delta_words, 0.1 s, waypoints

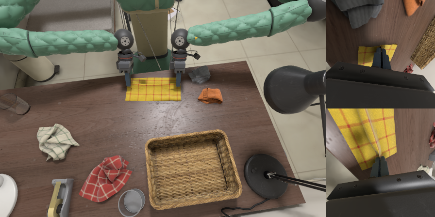R -184 716 448, -2 82 -57, -2 -57 -82, 2. L 67 715 445, -2 82 -57, -2 -57 -82, 2. Base. Camera 740, -1 92 40, 100 1 0

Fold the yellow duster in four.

R near 4 tipaway 0 open 10 L up 2 near 4 tipaway 0 open 10 B500500500
